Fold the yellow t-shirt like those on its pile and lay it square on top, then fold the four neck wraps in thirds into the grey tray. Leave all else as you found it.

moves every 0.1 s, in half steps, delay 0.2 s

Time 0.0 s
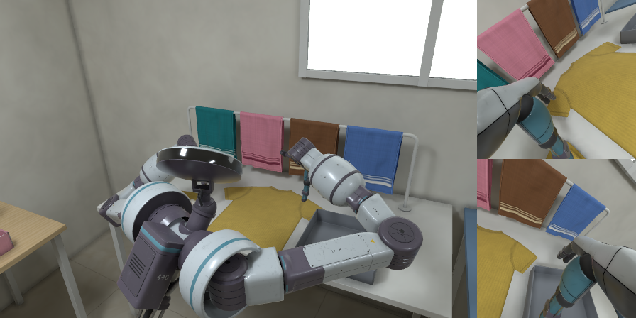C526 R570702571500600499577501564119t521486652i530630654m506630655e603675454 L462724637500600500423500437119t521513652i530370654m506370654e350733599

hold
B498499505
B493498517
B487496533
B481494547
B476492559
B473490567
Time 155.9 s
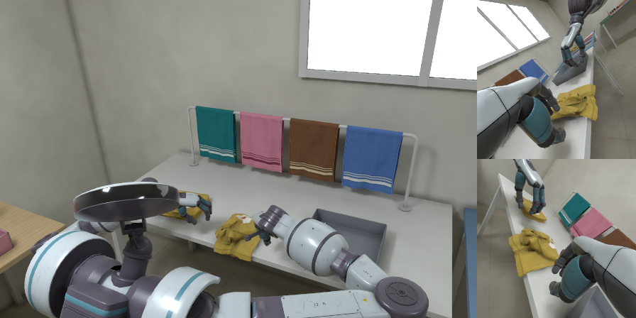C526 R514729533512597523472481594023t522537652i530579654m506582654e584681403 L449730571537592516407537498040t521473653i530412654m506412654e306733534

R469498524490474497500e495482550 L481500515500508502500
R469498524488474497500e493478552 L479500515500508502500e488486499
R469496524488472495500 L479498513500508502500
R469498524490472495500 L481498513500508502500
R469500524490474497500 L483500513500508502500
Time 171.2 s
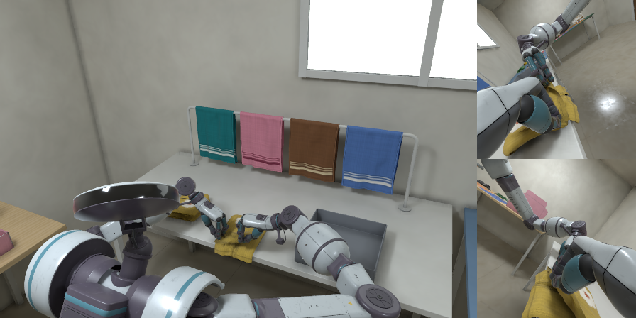C526 R493739545457587523421451538000t520551653i530561654m504565656e579707423 L467749565516598492413518545000t519449653i526437655m506442654e340738548

R507508488505502510500 L500500492
R507510486505500510500 L500500492
R507510486505500510500 L503502490
R507510488503502510500 L503500490
R507510488503502512500 L503500490
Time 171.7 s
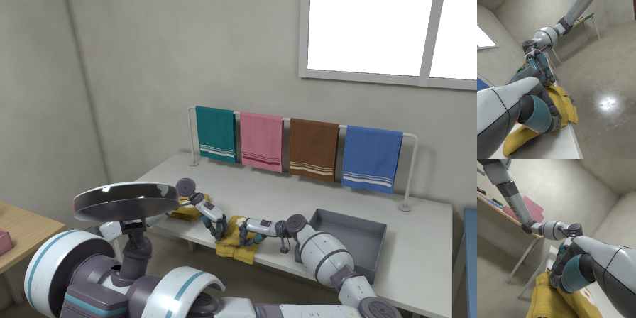C526 R494741542450582527427443536000t520551653i530561654m504565656e579712416 L468749563516598492413518545000t519449653i526437655m506442654e339737548

R505510488505500510500 L501500490
R505510488505500510500 L500502492
R503508490504500508500 L500500494
R502506494502502506500 L500500496
L500500498
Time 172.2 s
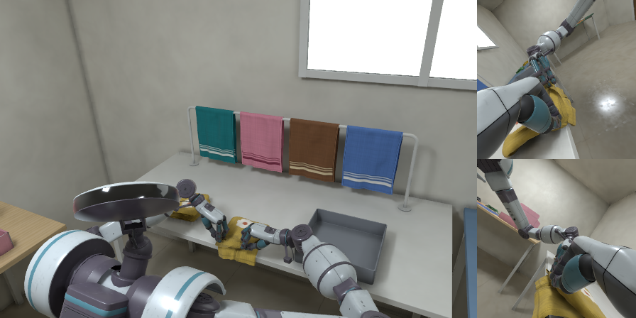C526 R495743540443576531432435535000t520551653i530561654m504565656e578718410 L468749561516598492413518545000t519449653i526437655m506442654e339738548

hold
R500500500
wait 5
Le494482508
Re502492502 Le483460515
Le479448519
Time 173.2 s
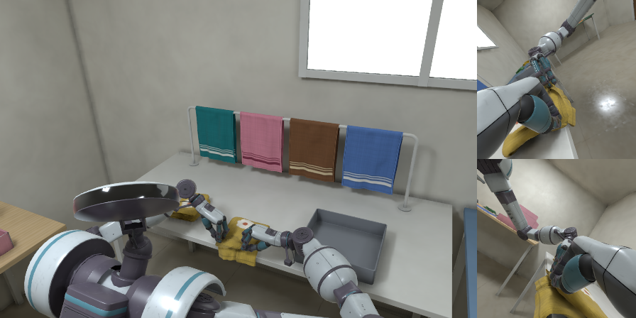C526 R496744539441574532434433535000t520551653i530561654m504565656e578720409 L468749560516598492413518545000t519449653i526437655m506442654e339738548

Le479448517
L500500500e481452515
Le483448515
Le485448515
Le485450513
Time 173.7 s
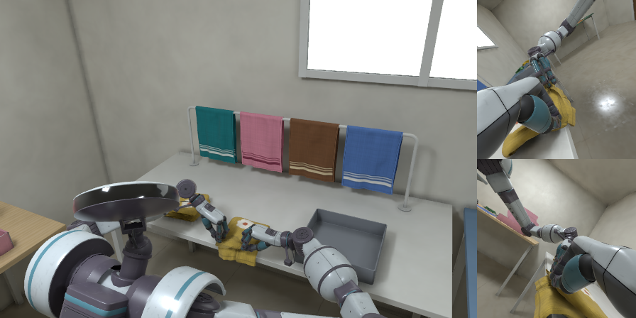C526 R496744539441574532434433535000t520551653i530561654m504565656e578719409 L468749560515598492413517545000t519449653i526437655m506442654e333726552

Le489452511
Le489454509
L500498500t505475490i503518493m500505497e491456510
L498496500t503495498i503503499m499488502e494472506
L498490502500496500500t501530503i501468504m498463506
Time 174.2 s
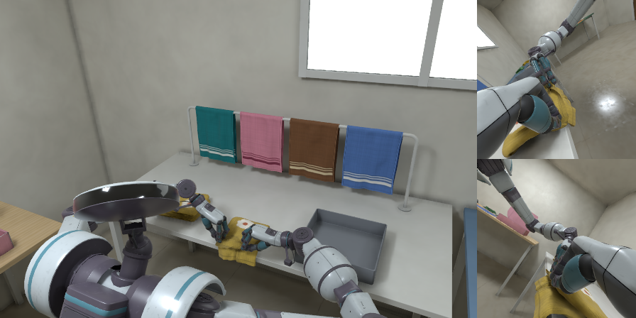C526 R496744539441574532434433535000t520551653i530561654m504565656e578719409 L468749560515598492413517546000t519449653i526437655m506442654e330712556

L496486500498494498500t500546502i503446501m499448504
L494482500498494498500t501547500i501453500m501456498
L494482500496494498500t501530497i500473497
L494480498496492498500i499488496m501489497
L492482496496488496500
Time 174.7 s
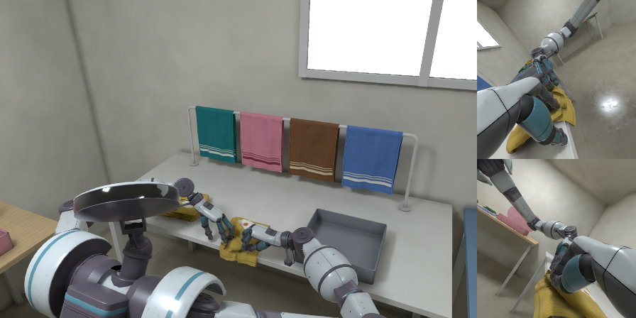C526 R496744539441574532434433535000t520551653i530561654m504565656e578719409 L467746560517598492411519542075t521489656i531394659m505392658e327708556

L492484494498484494500
L490488491499478488500
L491490489499472482500
L489492485501470478500
R500500498 L489494483501470478500e436492466
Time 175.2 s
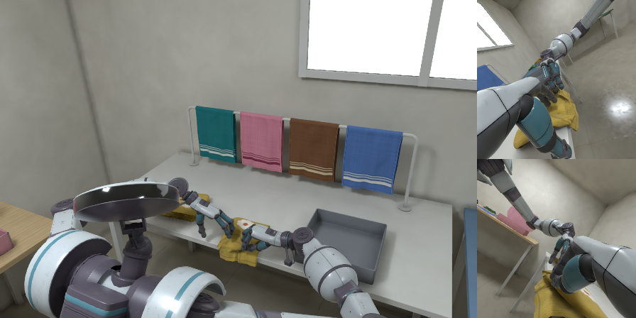C526 R496744539441574532435433535000t520551653i530561654m504565656e578719409 L466742559523597492408524530100t521503653i530382655m505382655e320707553

R502500498 L489496481501468478500
R504502498500502500500 L489496481501468478500
R504504498500504502500 L487498479499470478500
R504502498502504502500 L489498477499472478500e456534461
R504502496 L491500479501474480500e466556460
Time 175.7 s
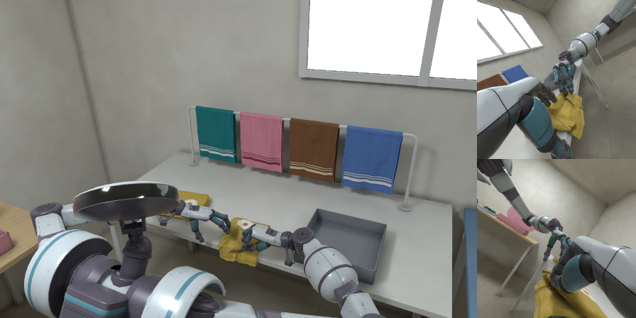C526 R496744539441574532435433535000t520551653i530561654m504565656e578719408 L464739555540591501409540505101t521503653i530382655m506382655e304706544

R502502496500502502500e497512490 L493502482501476482500
R502502498500504502500e495516490 L495502484503474482500
R504502498502504502500e495516488 L495504484505472482500e486566461
R504502498502504502500e497512488 L495506484505474482500e492570459
R504502496e499506490 L497506482509476483500e501584454
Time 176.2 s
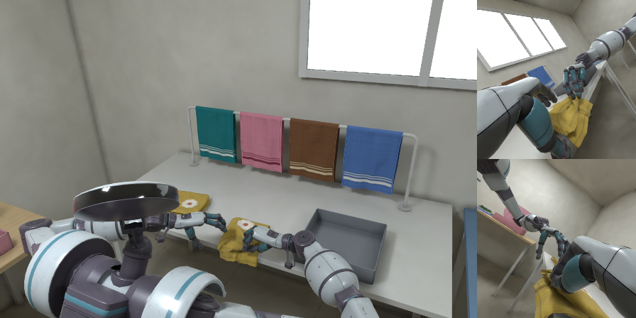C526 R497745538441573534437432537000t520551653i530561654m504565656e578721405 L462738550556582514420558482101t521503653i530382655m506382655e296718534

R504502498502504500500 L499512482511474485500e507598448
R504502498502504502500 L499514482513472483500
R504502496500504502500 L499518480513472483500
R504504496500504502500 L501522480513472483500
R504502498 L501526482513470485500
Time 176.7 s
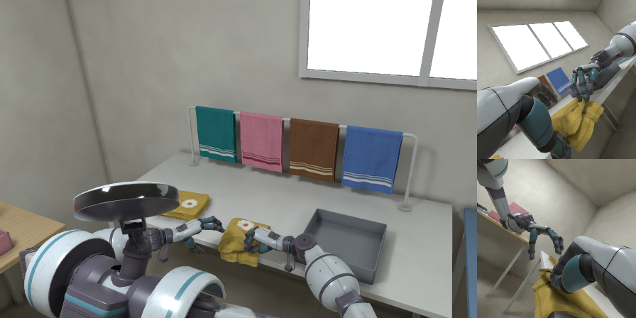C526 R498745538441572538439430538000t520551653i530561654m504565656e577723403 L461740546563570534437571469101t521503653i530382655m506382655e297741521

R504502498502504502500 L503528482511470485500
R504502498e495514488 L505528484513470483500
R504502496502504502500e493520488 L507528486513470483500e560608367
R502502496e495516490 L507528486513472485500e562592367
R502502498500502500500e496510494 L509530490513474487500
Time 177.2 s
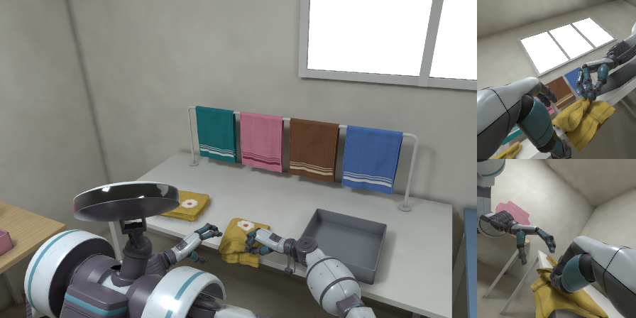C526 R499745537441571540442429540000t520551653i530561654m504565656e577724400 L461744542562555556458583464101t521503653i530382655m506382655e307772493

R502502498500502500500e498504494 L508530494513478489500
R502502498500502502500e500500494 L508528494512480493500
L506528494510482493500
L506526496510484493500
L506522498508486494500
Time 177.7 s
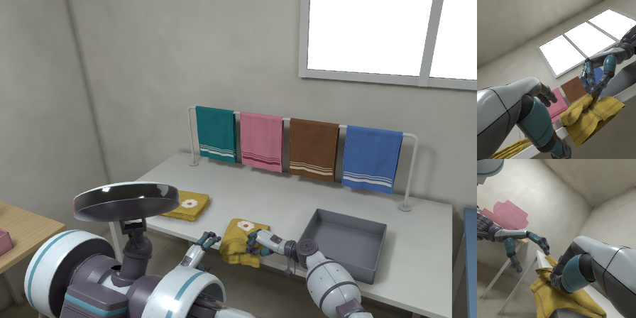C526 R500746536442570542443428541000t520551653i530561654m504565656e576726398 L463751541553541574476591467101t521503653i530382655m506382655e322790462

L504518498506490496500
L504516496506492496500
L504514498506494496500
L502508498504496498500
hold
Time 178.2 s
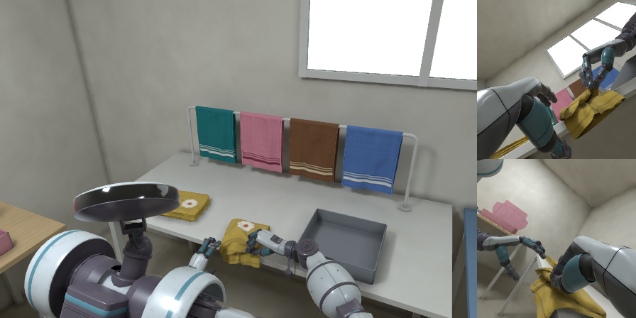C526 R500746537441570542444428541000t520551653i530561654m504565656e576726398 L464756540546533583484595471101t521503653i530382655m506382655e330795448

L500502500500498500500
hold
hold
L506502502502500498500
L510504507504498498500
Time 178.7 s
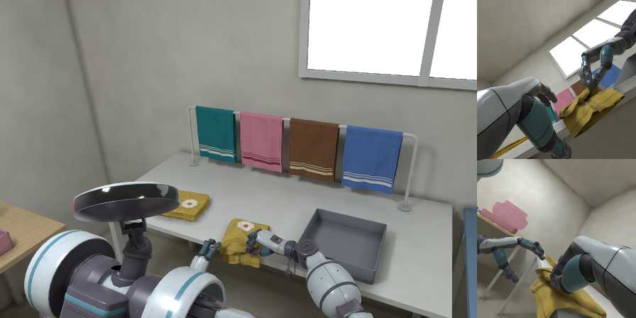C526 R500746537441570542444428541000t520551653i530561654m504565656e576726398 L464757540544531584486595473101t521503653i530382655m506382655e332795446

L515508511506496496500
L519512515510496495500
L521512517512496495500
L521508519512496495500
L519506521510496495500
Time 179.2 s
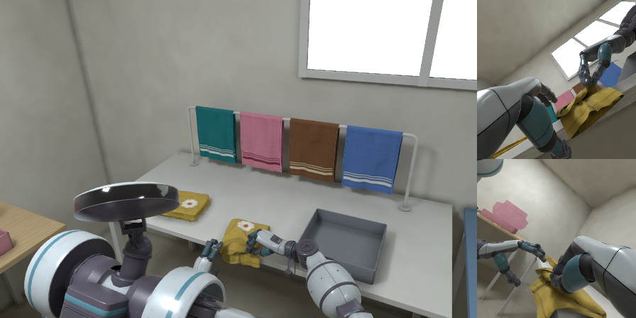C526 R500746536442570542444428541000t520551653i530561654m504565656e576726398 L467759542543525587489597477101t521503653i530382655m506382655e335796449

L519504523508496496500
L519504523508494496500
L519504523508494496500
L519504523506496496500
L515502523506496498500
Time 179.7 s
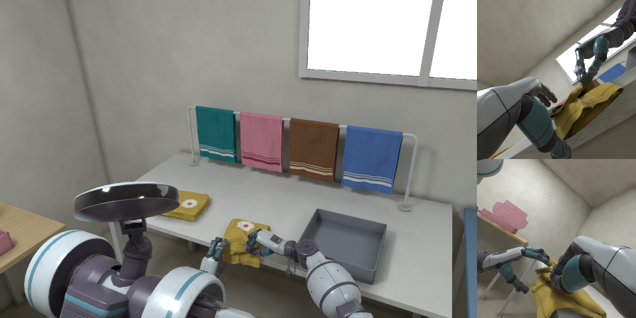C526 R500746537442570542443428541000t520551653i530561654m504565656e576726398 L472760548540514590494599487101t521503653i530382655m506382655e341798457

L511500519504496498500
L507500514502498498500
hold
L502500502
hold
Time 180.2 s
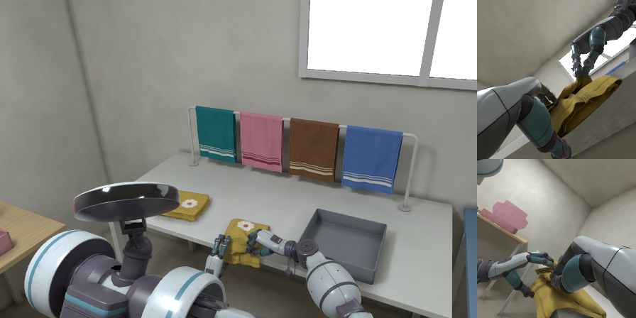C526 R500746537442570542444428541000t520551653i530561654m504565656e576726398 L476760553537509592497600492101t521503653i530382655m506382655e347798462

hold
L500498500t500498500m500502500
Lt500494500i500503500m500505500
L498496500t500491500i500507500m500508500
L498494498t500490500i500510500m500510500
L498492498t500489500i500510500m500511500
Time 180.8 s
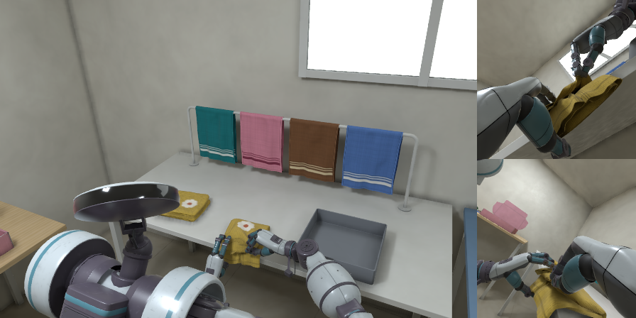C526 R500746537441570542444428541000t520551653i530561654m504565656e576726398 L476760554537509592497600492097t522500653i530383655m506384654e347798463

L498494496t500489500i500510500m500511500
L498494496t500489500i500510500m500511500
L498494496t500490500i500510500m500511500
L498494494t500491500i500511500m500511500
L496494492t500491500i500511500m500511500
